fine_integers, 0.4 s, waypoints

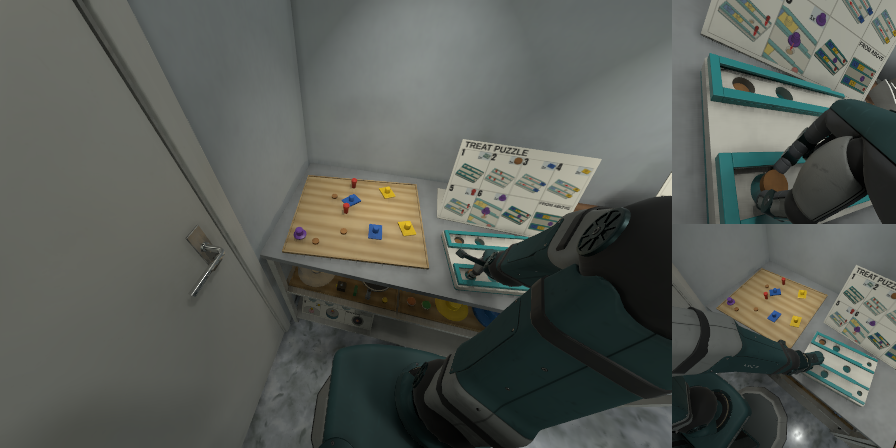R 410 -195 53, 6 8 -100, 77 -64 0, 11, tips 15 28 124, 15 63 125, 7 45 62. Base. Camera 16 183 678, 64 9 -76, 14 -99 0
40962,-19457,5259,-28002,-13226,-1380,1118,1522,2804,12432,1516,6344,12505,665,4501,6227,0,0,0

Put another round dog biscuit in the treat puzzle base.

40973,-19455,5264,-27999,-13224,-1374,1441,1517,2465,12441,1519,6675,12519,664,4504,6219,8,0,2
